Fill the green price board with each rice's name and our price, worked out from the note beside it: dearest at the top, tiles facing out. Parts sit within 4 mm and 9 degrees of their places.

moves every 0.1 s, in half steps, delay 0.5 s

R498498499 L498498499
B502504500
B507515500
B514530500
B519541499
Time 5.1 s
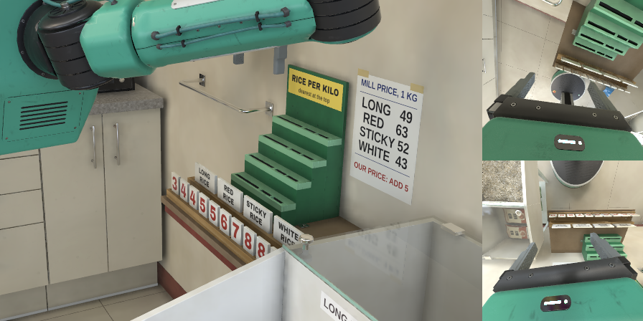C518 R509560573500600501437499578110e532520484 L479573687500600500562500422110e389537705

B522547500
B523547500
R497498493 L497496493 B520542500
B515532500
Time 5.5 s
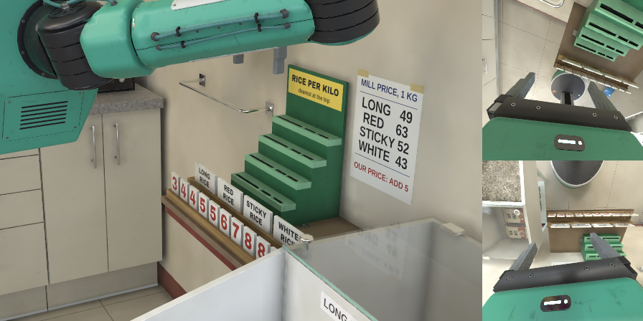C518 R509560576500600502437499578110e532520487 L479573690500600501562501422110e388537708

B508518500
hold
hold
hold
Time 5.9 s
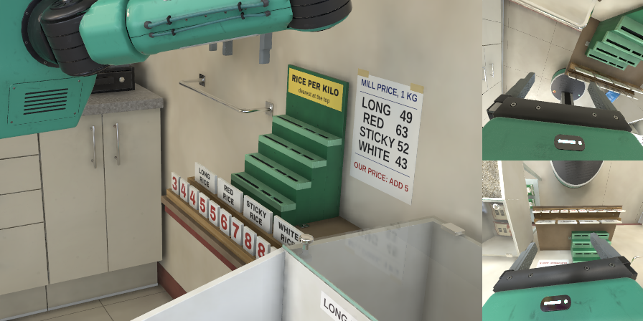C518 R503560601500600500437500578110e527520508 L473574715500600499563500422110e383537729

hold
hold
hold
hold
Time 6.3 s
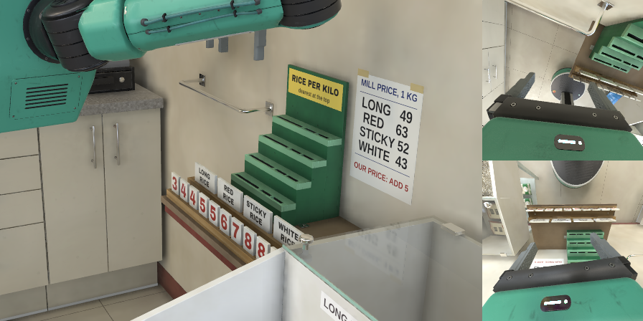C518 R501560607500600501437500578110e524520517 L471573721500600500562500422110e381536739

hold
hold
hold
R502514490500514500470
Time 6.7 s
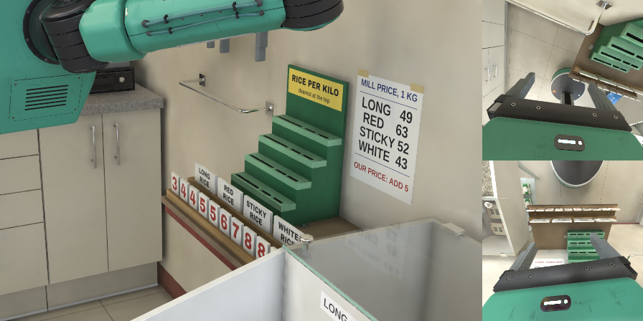C518 R501560606500600501437499578110e524520517 L471574721500600500562500422110e381537738

R505532479500528500460
R507552469500542500460
R510568465500554500462
R510576468500560500500
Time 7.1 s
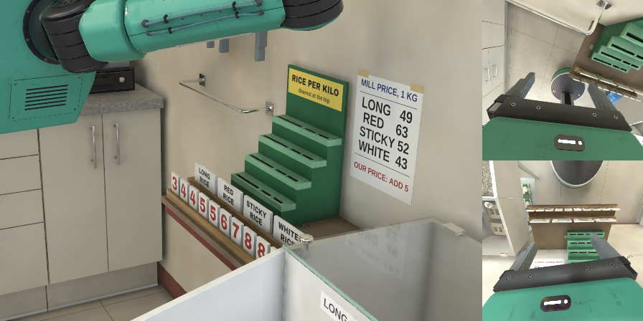C518 R501560606500600501437499578110e524520517 L471573721500600500562500422110e381537738

R507578473498560499482e495530469
R504580476500558500500e493528475
R505580479500558500500e494528481
R505580479500560500500e494526484
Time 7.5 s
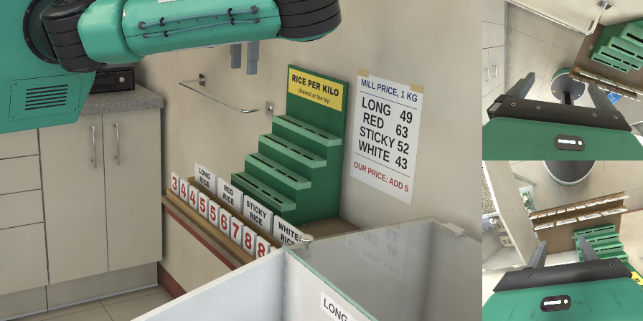C518 R503569601500600501459499591052e523524512 L471573721500600500562500422110e381537738

R504580481501560498500
R503580482501560498500
R501580484500558500500
R503580485500558500500
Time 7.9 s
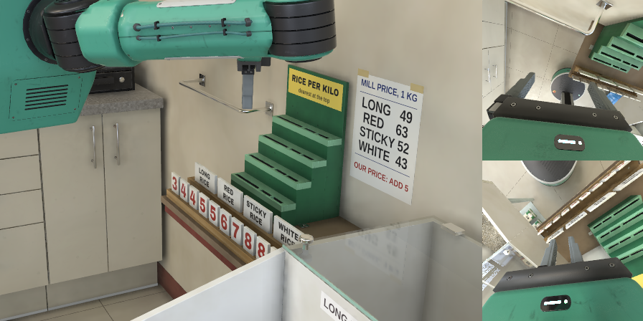C518 R505587596499600500504500600024e522531505 L471573721500600500562500422110e381537738

R502582487498560499500
R501582488498560499500
R500580490500556500500e504522508
R499572494501536498500
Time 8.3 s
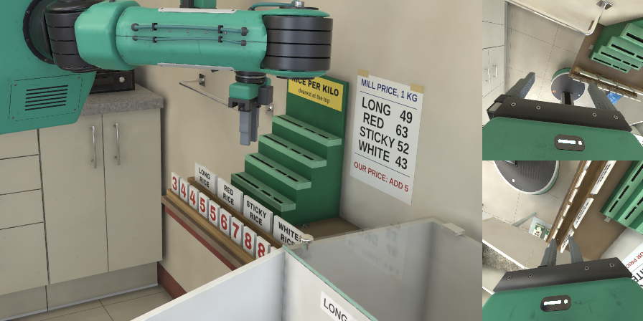C518 R507605592500600501548500588024e520538501 L471573721500600500562500422110e381537738

R498560496501514498500
R497538498
R498518499
hold
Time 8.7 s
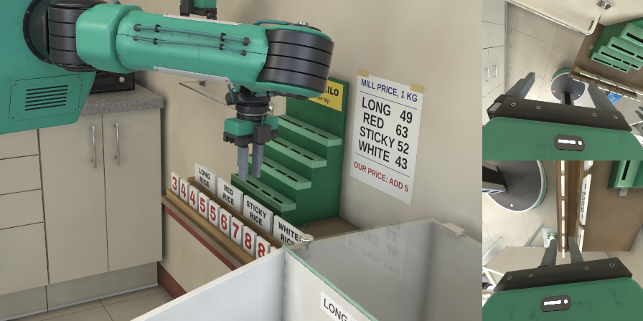C518 R508624589499600499581501558024e520545500 L471573721500600500562500422110e381537738

hold
hold
hold
hold
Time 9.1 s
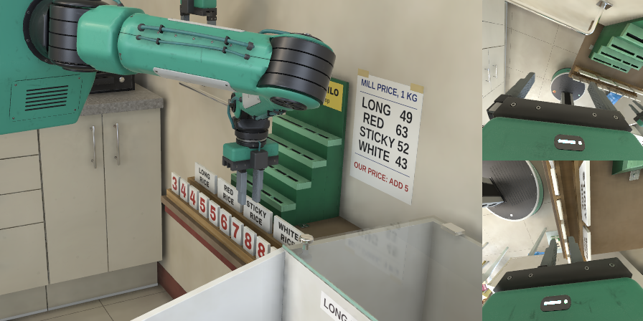C518 R508636588500600500587500549024e521549502 L471573721500600500562500422110e381537738

R497496500
hold
hold
hold
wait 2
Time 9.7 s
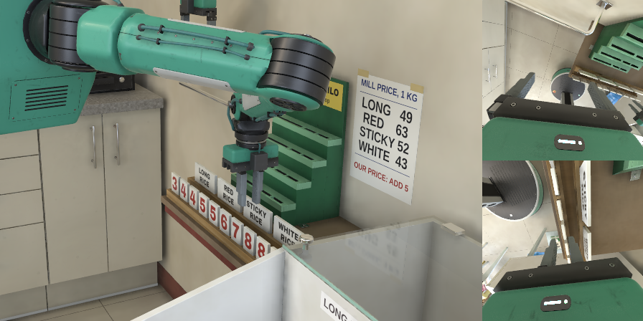C518 R508636588500600500587500549024e521549502 L471573721500600500562500422110e381537738

hold
R500518497
R502538497
R503546495
R502546497500502500500
R500546497
R498544499
R497540500
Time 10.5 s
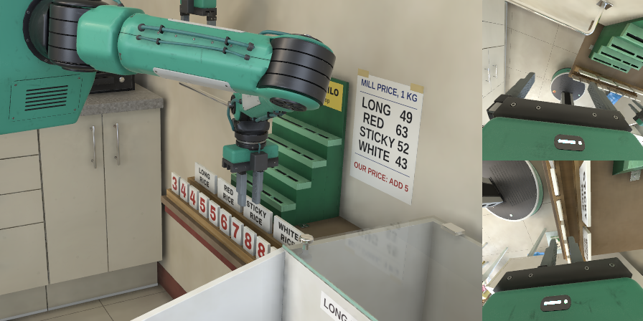C518 R508638588500600500587500549024e521549502 L471573721500600500562500422110e381537738

R498534499e506508519
R498522499e505504511
R497510500
R497502500
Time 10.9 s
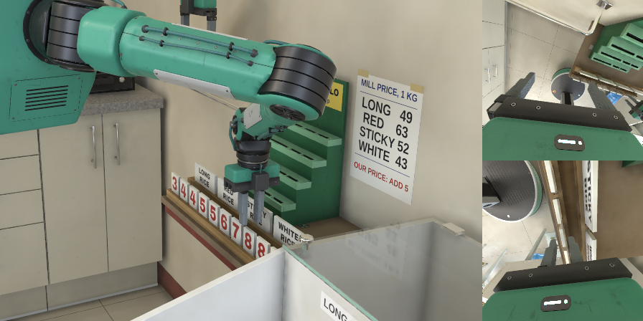C518 R509648588500600500588500548024e522554505 L471573721500600500562500422110e381537738

hold
R498498499500500500482
hold
hold
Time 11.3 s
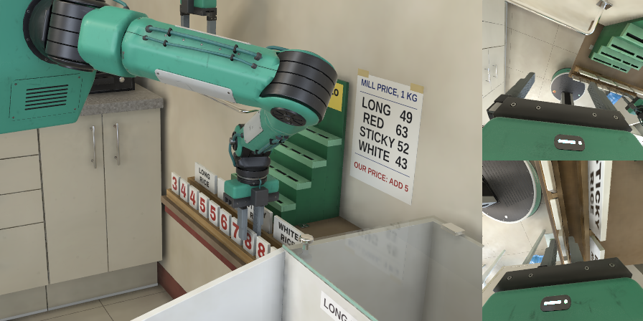C518 R509656588500600500588500548024e522556507 L471573721500600500562500422110e381537738

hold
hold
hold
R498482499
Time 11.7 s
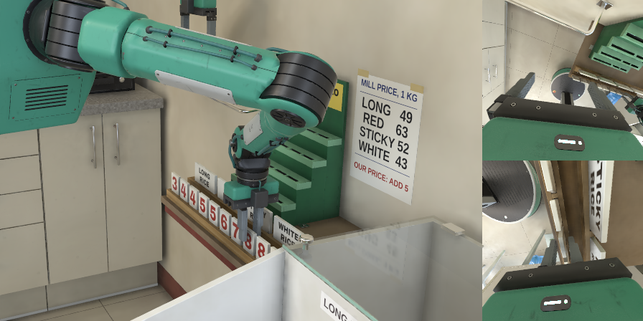C518 R509657588500600500588500548014e522557508 L471573721500600500562500422110e381537738

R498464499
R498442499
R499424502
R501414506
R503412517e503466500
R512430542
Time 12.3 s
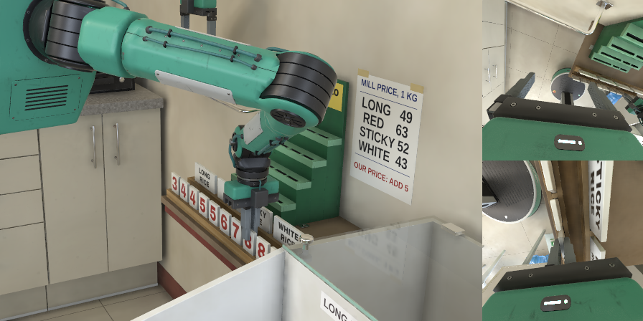C518 R509655588500600500588500548007e522556507 L471573721500600500562500422110e381537738

R520456570
R524482585
R525498590
R525508590e525504598
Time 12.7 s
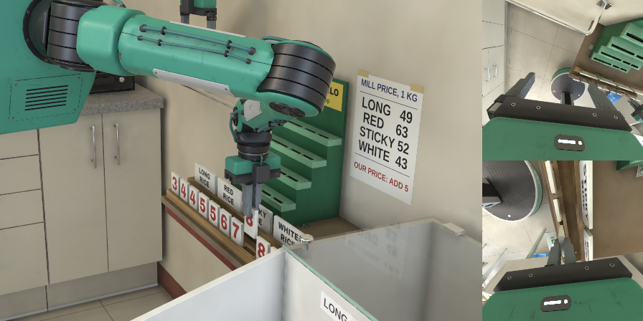C518 R509640588500600500588500548007e521551503 L471573721500600500562500422110e381537738

R523514589
R524518588
R523524586
R521526578
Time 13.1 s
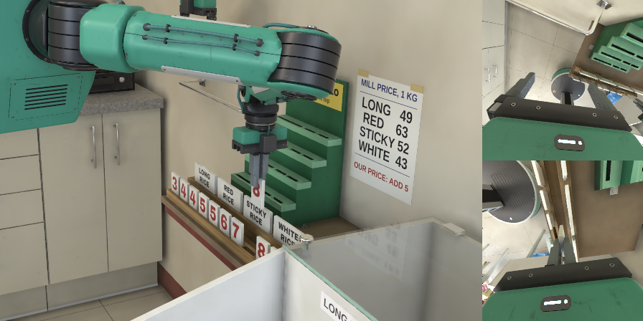C518 R514630602500600500588500548007e526547514 L471573721500600500562500422110e381537738

R519524567
R513518551501500498500
R507514532
R502510514
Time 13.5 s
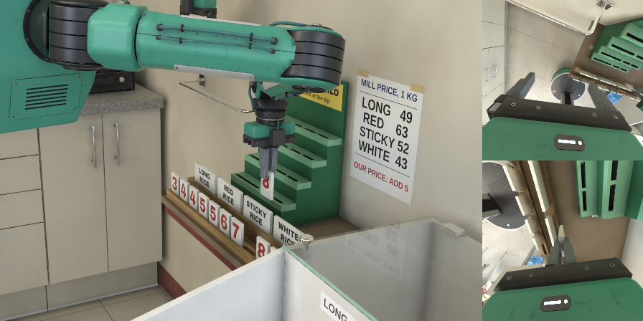C518 R520633622499600500588501548007e530549534 L471573721500600500562500422110e381536738

R501504506
hold
hold
hold
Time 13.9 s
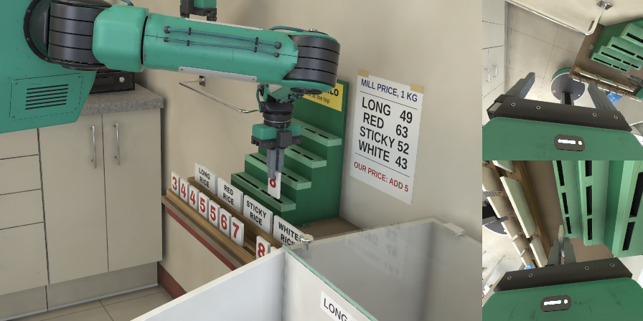C518 R524638637499600500588501548007e530553549 L471574721500600500562500422110e381536738

hold
hold
hold
R498498496
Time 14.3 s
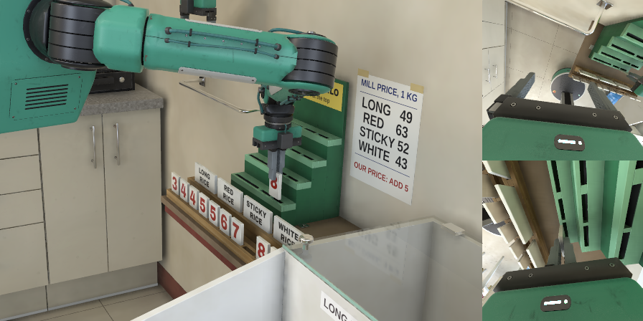C518 R525640640500600500588500548007e530555552 L471573721500600500562500422110e381536738

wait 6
R505502503
R508506506
R505508506
R503508502
R498512499
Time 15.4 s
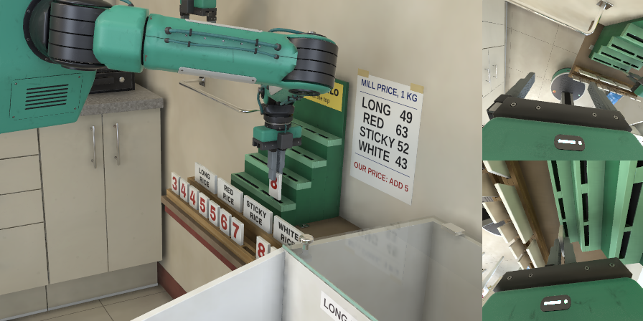C518 R525640639500600500588500548007e530554551 L471573721500600500562500422110e381536738

R497518498
R498520499
R498520499
R498512499
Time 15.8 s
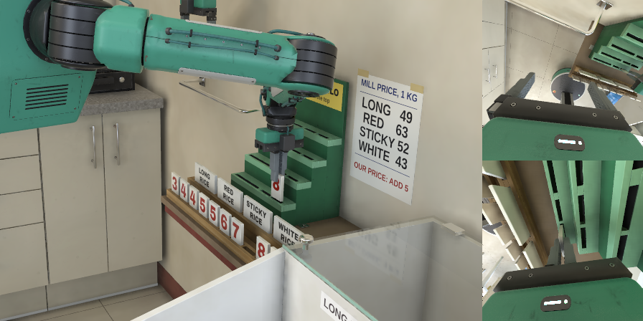C518 R526641641500600500588500548007e529555553 L471573721500600500562500422110e381536738

hold
hold
hold
R497504498500500500517
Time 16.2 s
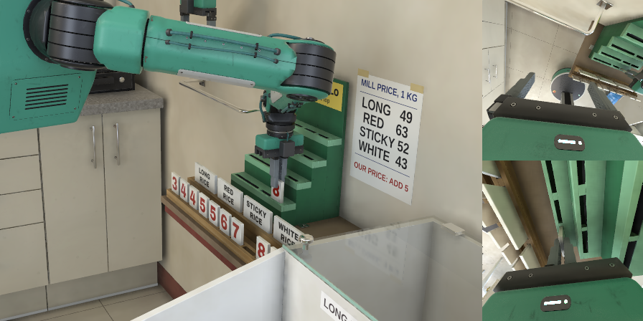C518 R526646641500600500588500548007e529557553 L471573721500600500562500422110e381536738

hold
hold
R498496499
R498480499
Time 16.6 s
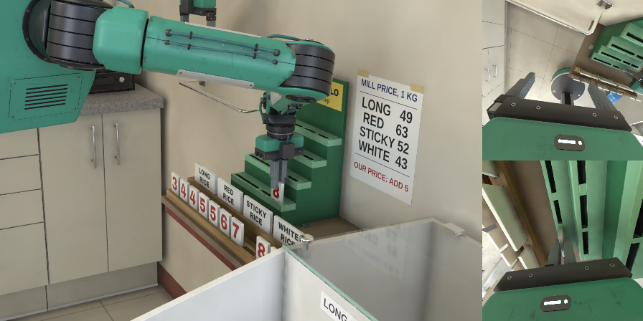C518 R526646641500600500588500548007e529558553 L471573721500600500562500422110e381536738

R498456499e504472501
R481448499e504470501
R450460499
R424478501
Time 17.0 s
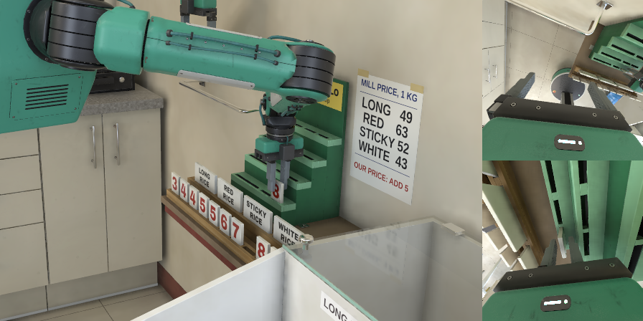C518 R526647641500600500588500548024e529558553 L471574721500600500562500422110e381537738

R416492505
R415500509
R416506512
R418510513
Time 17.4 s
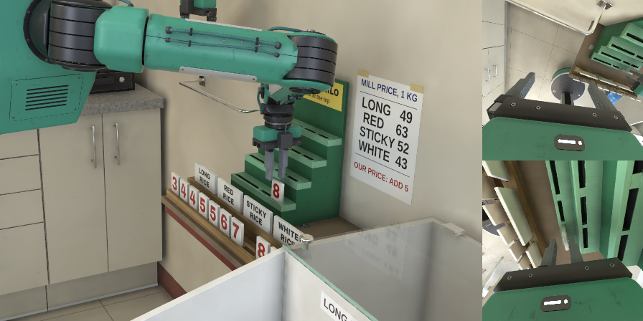C518 R523639641500600500588500548024e530554553 L471573721500600500562500422110e381537738

R418514513
R419518514
R424522515
R428526516e482522553
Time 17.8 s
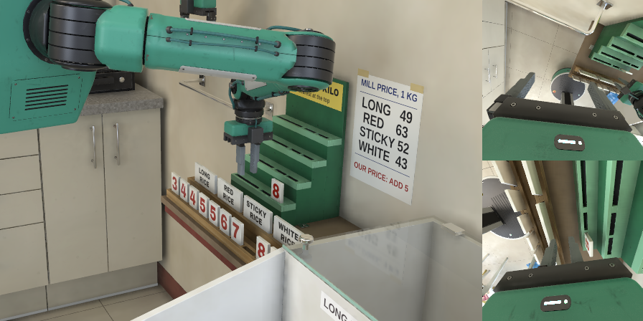C518 R505638642500600500588500548024e529554556 L471573721500600500562500422110e381537738

R437530517
R451526515
R473516508
R489508502
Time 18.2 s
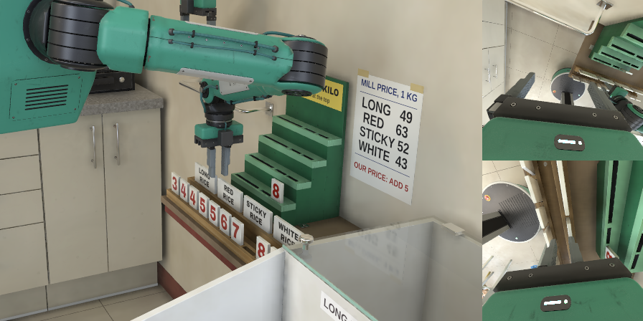C518 R487642646500600500588500548024e527558565 L471573721500600500562500422110e381537738

hold
hold
hold
hold
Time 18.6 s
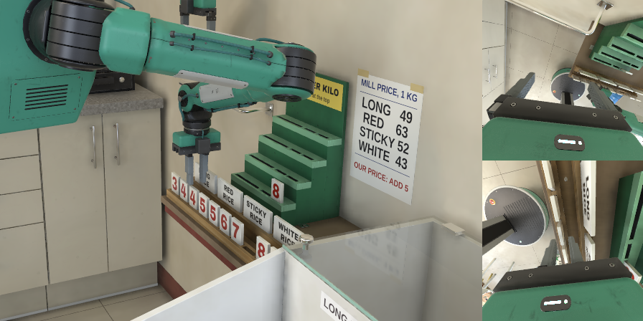C518 R475648650500600500588500548024e524563576 L471573721500600500562500422110e381537738

hold
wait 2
R497512498
R494526498
R497530498
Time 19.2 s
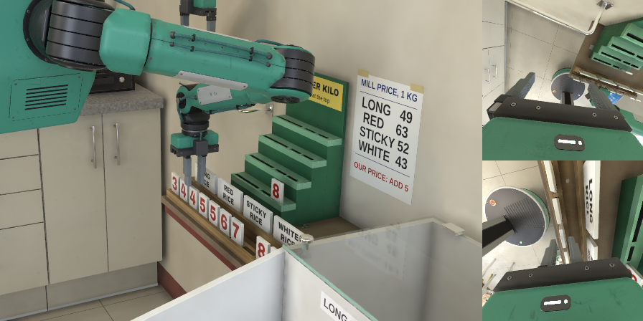C518 R475649650500600500588500548024e523564577 L471573721500600500562500422110e381537738

R500526497
R500520497
R498510499
hold
hold
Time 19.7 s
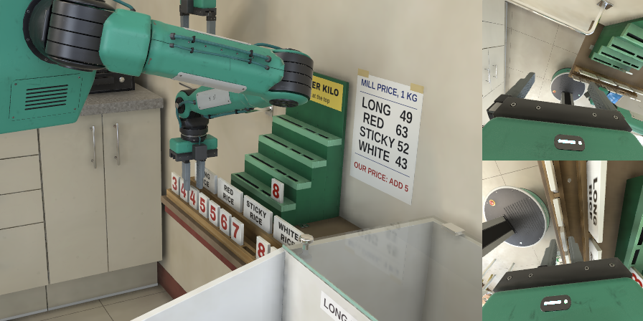C518 R474652650500600500588500548024e522566577 L471573721500600500562500422110e381537738

R500498497501500498482
hold
R500498497500500500500
hold
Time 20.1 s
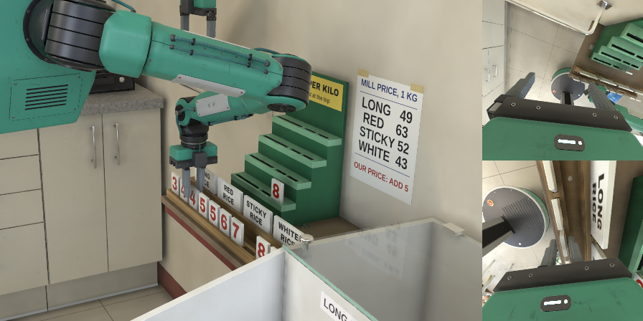C518 R474656650500600500588500548024e521569577 L471573721500600500562500422110e381537738

hold
hold
R497482498
R497464498
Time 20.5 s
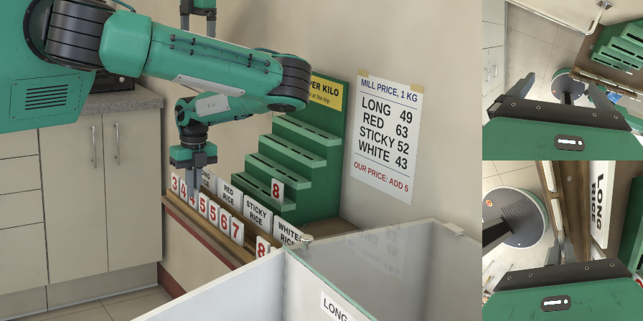C518 R474656650500600500588499548007e521569577 L471573721500600500562500422110e381537738

R500442497
R501426496
R508414499
R520414499e512448489
R546436500e514456476
R573462500e514470466
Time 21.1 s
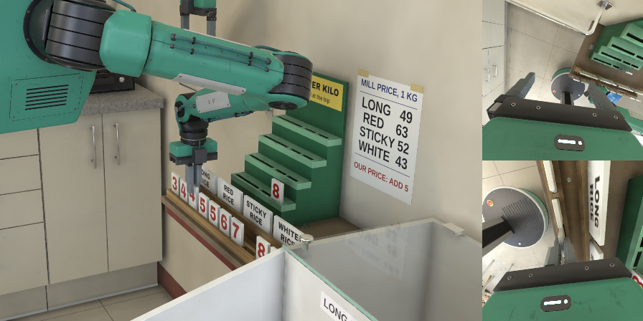C518 R474653650500600500588499548007e522567577 L471573721500600500562500422110e381537738

R588484500
R592498501
R592510501
R588518500
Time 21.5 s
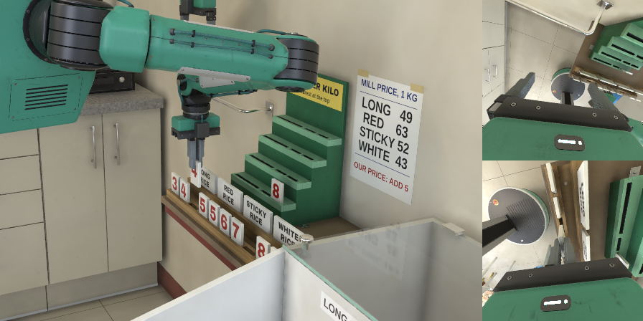C518 R476635650500600500588500548007e525557575 L471573721500600500562500422110e381536738

R579524499
R570528500
R549526500
R530520499
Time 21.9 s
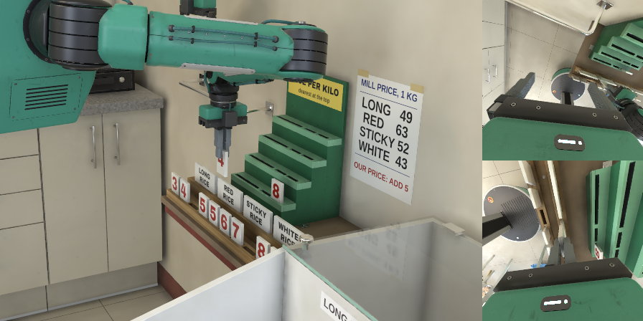C518 R494630651500600500588500548007e528552567 L471573721500600500562500422110e381537738

R516510499
R506504499
hold
R498498499
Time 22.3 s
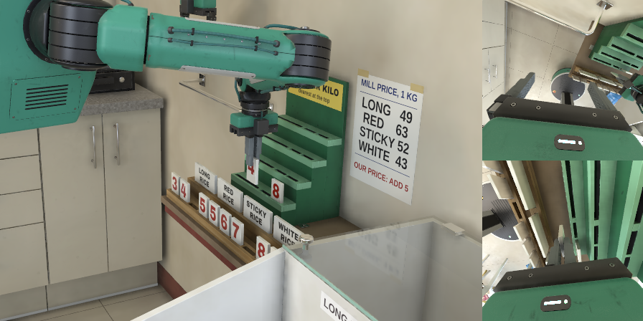C518 R512636651500600500588500548007e528554563 L471573721500600500562500422110e381537738

hold
hold
hold
hold
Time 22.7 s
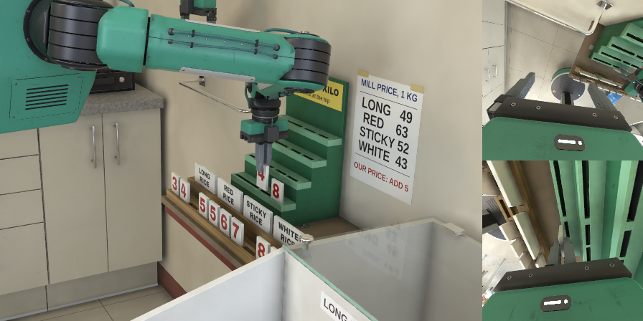C518 R517639651500600500588500548007e528556562 L471573721500600500562500422110e381537738

hold
R508504503
R514510507501500498500
R510510507
R503510502
R501514498
R500518497
R498520499
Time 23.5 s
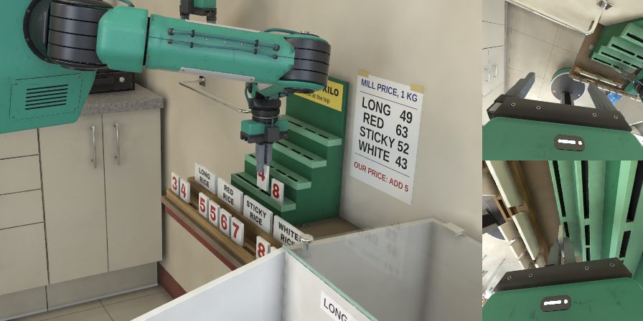C518 R518639651500600500588500548007e528556563 L471573721500600500562500422110e381537738

R498518499
R498512499
hold
hold
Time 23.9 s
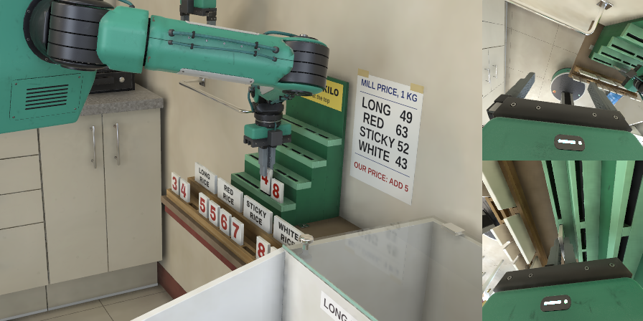C518 R520642653501600501588499548007e528558564 L471573721500600500562500422110e381537738

R498498496500500500517
hold
hold
hold
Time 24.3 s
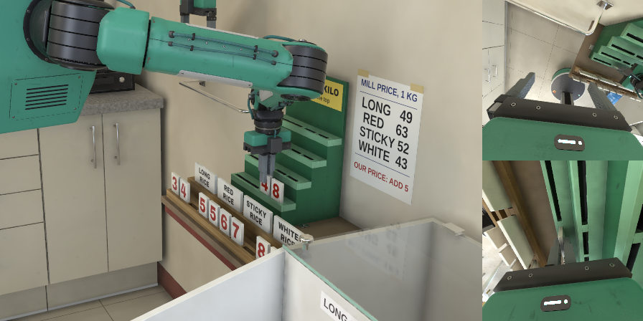C518 R520646653501600501588499548007e527560565 L471573721500600500562500422110e381537738

R498494499
R500470500
R500448493
R504452463e511470464
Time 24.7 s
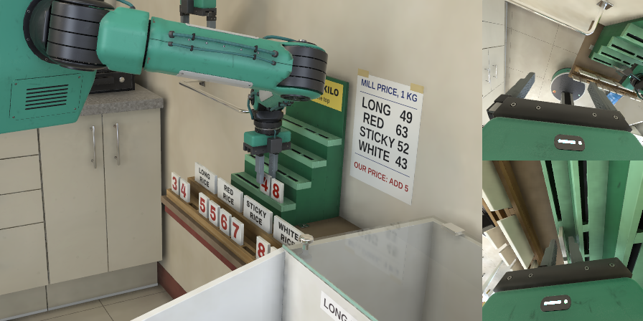C518 R520646652501600501588499548024e527560565 L471573721500600500562500422110e381537738

R508470432e512476440
R512486413e510486422
R514494403e506492414
R512500401e502492413
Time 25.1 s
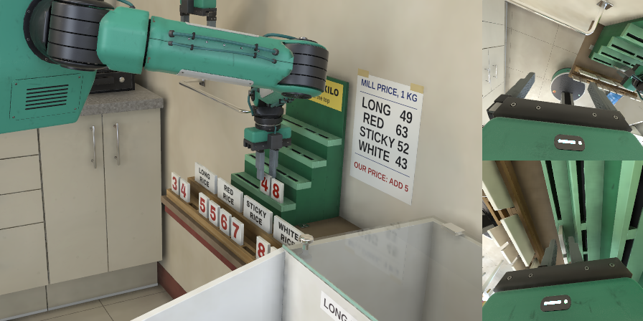C518 R520642653501600501588499548024e527559564 L471573721500600500562500422110e381537738

R510502402
R510504405
R511504403
R511506403
